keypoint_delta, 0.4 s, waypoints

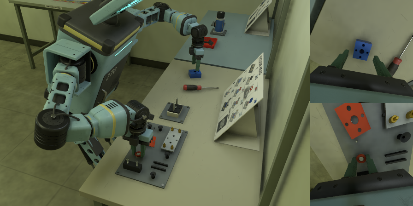R -60 828 837, 0 100 1, 93 0 -36, 28. L 248 785 1522, -1 100 0, 14 0 -99, 74. Base. Camera 856, 0 57 82, 100 -1 0

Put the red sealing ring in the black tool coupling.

R502469503527501491475501511 L500500500 B500500500
